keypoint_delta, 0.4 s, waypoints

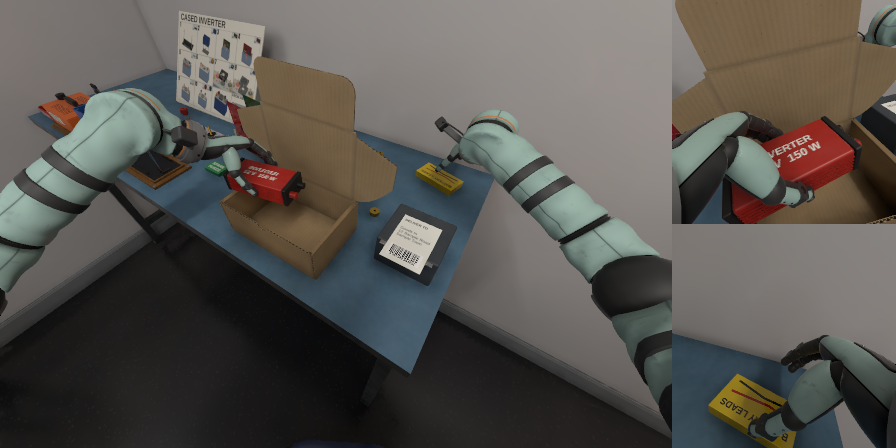R 277 389 541, -26 88 39, 76 -5 64, 70, tips 13 -2 104, 18 80 105, 3 81 105. L -140 311 380, 51 83 -22, -40 0 -92, 52, tips 13 -8 105, 18 -72 106, 3 -72 105. Base. Camera 462, -1 76 65, 100 1 0

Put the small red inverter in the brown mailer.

R500500500504500503497500497t500500500m500500500 L545522510485501497490502461t502469493i499521497m500513498 B500500500
